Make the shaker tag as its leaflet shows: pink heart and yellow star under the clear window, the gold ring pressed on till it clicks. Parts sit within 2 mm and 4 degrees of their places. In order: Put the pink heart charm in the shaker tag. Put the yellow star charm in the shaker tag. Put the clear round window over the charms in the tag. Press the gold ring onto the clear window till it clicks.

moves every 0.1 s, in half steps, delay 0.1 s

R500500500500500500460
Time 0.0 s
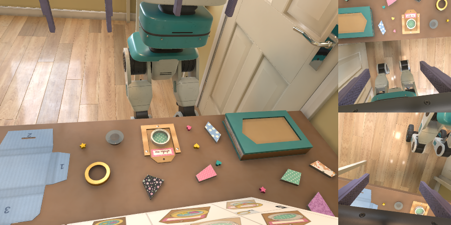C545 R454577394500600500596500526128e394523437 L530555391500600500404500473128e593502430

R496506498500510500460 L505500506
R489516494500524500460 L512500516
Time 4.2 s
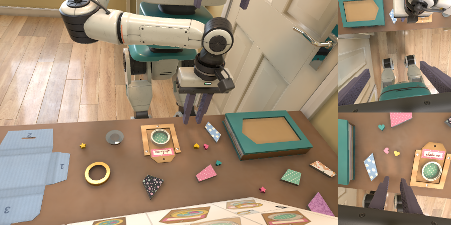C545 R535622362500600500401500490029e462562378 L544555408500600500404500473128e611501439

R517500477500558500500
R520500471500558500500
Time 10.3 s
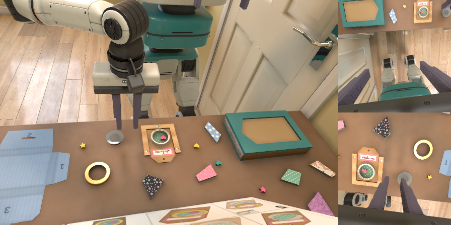C545 R487613344500600500401500484029e428558386 L544555408500600500404500473128e611501439

R399510481500502500500
R412518483
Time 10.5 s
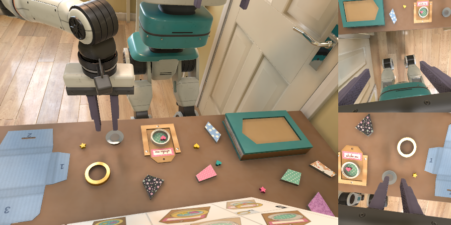C545 R475613342501600500401501485029e421558391 L544555408500600500404500473128e611501439

R434530487500502503500
R455536492
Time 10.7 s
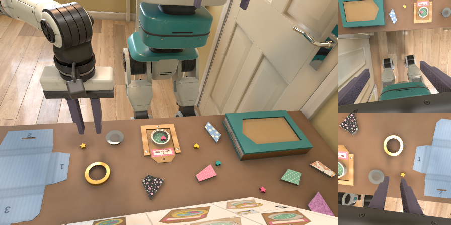C545 R464617340500600500401500485029e414559395 L544555408500600500404500473128e611501439

R478534496500502500500
R492526500500502500500
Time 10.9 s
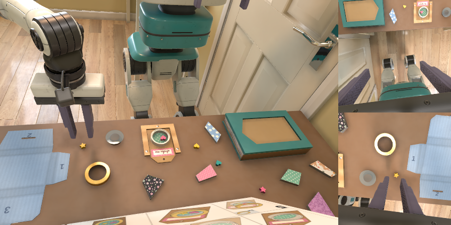C545 R461621340500600501401500486029e413560397 L544555408500600500404500473128e611501439

R500512500
hold
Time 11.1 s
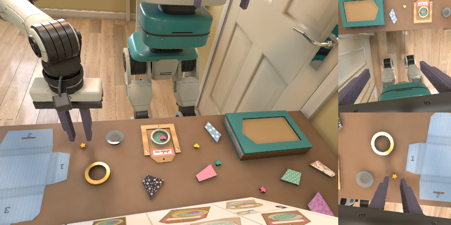C545 R461622340500600500401500487029e413561397 L544555408500600500404500473128e611501439

R501500499
hold
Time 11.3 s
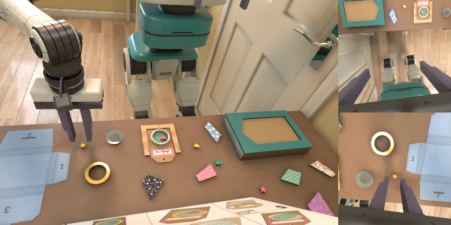C545 R461622340500600500401500486029e413561397 L544555408500600500404500473128e611501439

R500502500500500500495
R500508497
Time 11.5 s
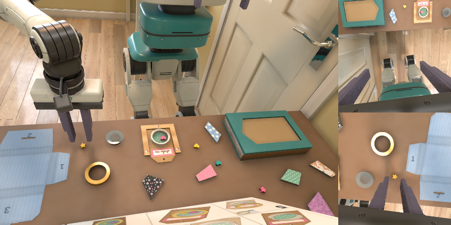C545 R461623340500600500401500486029e413561397 L544555408500600500404500473128e611501439

R500518492
R500524492
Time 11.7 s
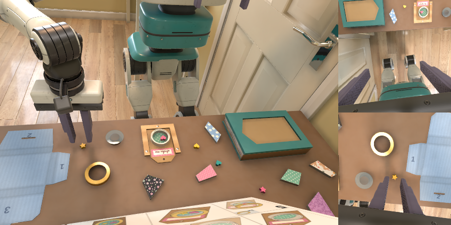C545 R461624339500600501401500486025e413561396 L544555408500600500404500473128e611500439

R500524494
R500518497
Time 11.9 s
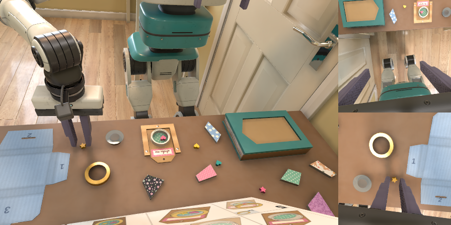C545 R461627338500600501401500486024e414562396 L544555408500600500404500473128e611501439

R501514499
hold
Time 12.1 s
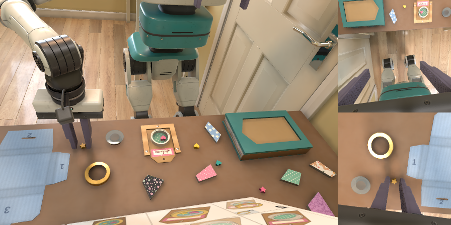C545 R461629338500600500401500486024e414563396 L544555408500600500404500473128e611500439

hold
R500500500500500500488
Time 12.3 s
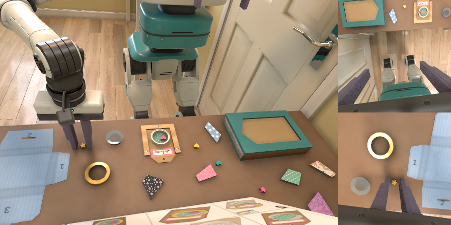C545 R461629338500600501401500486024e414563396 L544555408500600500404500473128e611501439

hold
hold
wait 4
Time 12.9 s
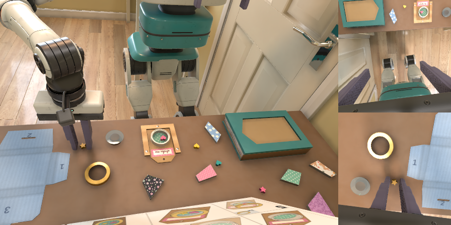C545 R461629338500600501401500486018e414563396 L544555408500600500404500473128e611501439

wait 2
R500498500500500500497
hold
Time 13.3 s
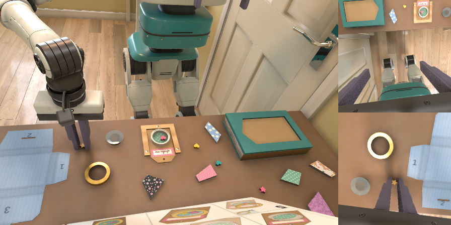C545 R461629338500600501401500486015e414563396 L544555408500600500404500473128e611501439

R500500500
hold
R500498500
R500488500
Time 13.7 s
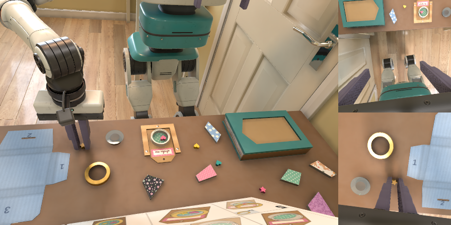C545 R461629338500600501401500486015e414563396 L544555408500600500404500473128e611501439

R501472501
R508450503500496500500
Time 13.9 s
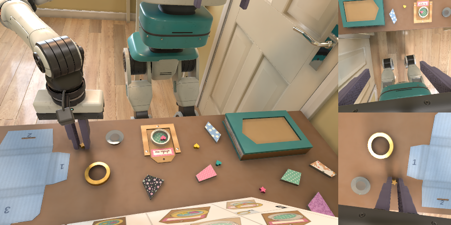C545 R461628338500600501401500486015e414563396 L544555408500600500404500473128e611501439

R522436507500490500500
R554440516500486500500
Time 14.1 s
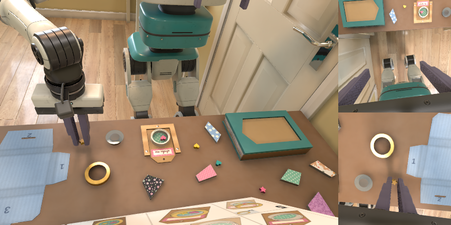C545 R463621338500600500401500484015e415560395 L544555408500600500404500473128e611500439

R585454526500484500500
R605476532500482500500e550492466
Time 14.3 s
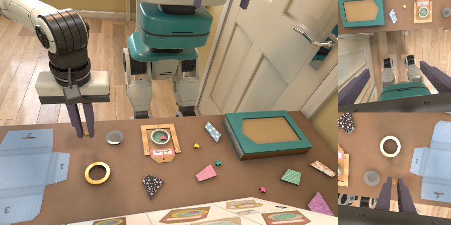C545 R470615341500600500402500479015e419559392 L544555408500600500404500473128e611501439

R612496534500480500500e559498463
R609506534500480500500e563504465
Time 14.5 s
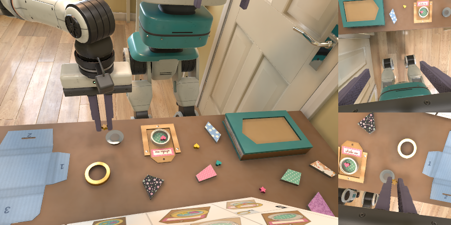C545 R479612343500600500404500473015e422558390 L544555408500600500404500473128e611500439

R600506531500482500500e560504470
R582502525501482499500
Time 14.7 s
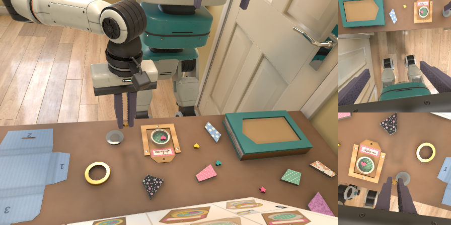C545 R491613347500600500406500466015e428559386 L544556408500600500404500473128e611501439

R565502522501484499500
R545502514500486500500
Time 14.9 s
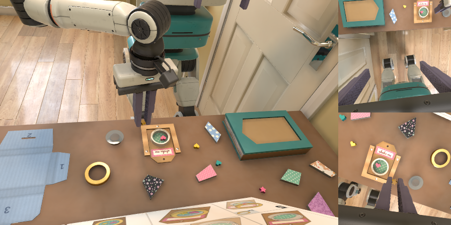C545 R503613351500600500409500458015e437559382 L544555408500600500404500473128e611501439

R529502509499488499500
R514502504
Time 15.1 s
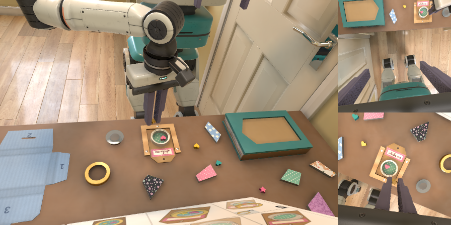C545 R507614352499600500411500454015e440559382 L544555408500600500404500473128e611501439

hold
R500500500
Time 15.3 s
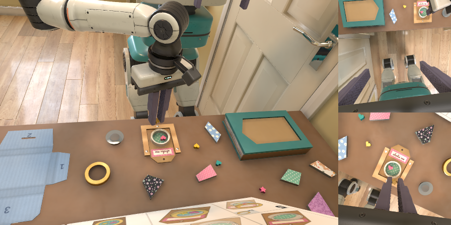C545 R508614352500600500412500452015e440559381 L544555408500600500404500473128e611501439

hold
R501502499
R503510494
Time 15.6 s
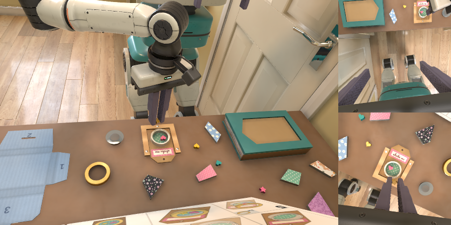C545 R508614352500600500412500452015e440559382 L544555408500600500404500473128e611501439

R506520489
R508530485
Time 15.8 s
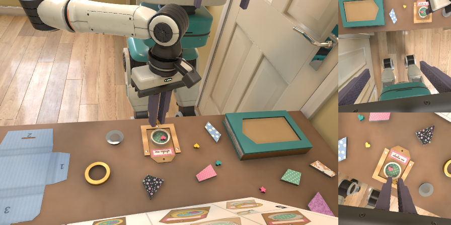C545 R509616351500600500412500452015e441560381 L544555408500600500404500473128e611501439

R509536483
R505534488
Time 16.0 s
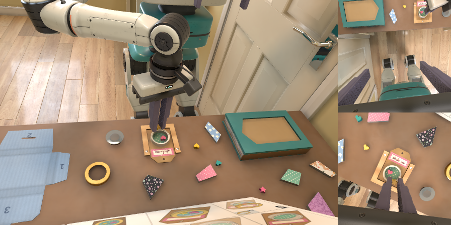C545 R509619350500600500412500452015e441561381 L544555408500600500404500473128e611501439

R503530494
R501524499
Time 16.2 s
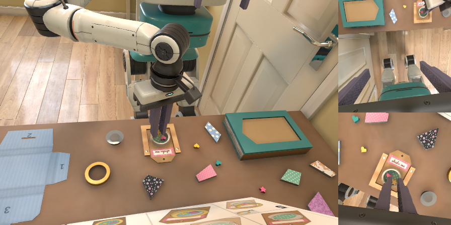C545 R510623348500600500412500452015e442562381 L544555408500600500404500473128e611501439

R500516500
hold
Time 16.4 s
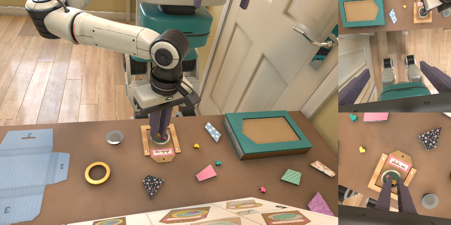C545 R510625348500600500412500452015e442564381 L544555408500600500404500473128e611501439

R500502500500500500505
hold
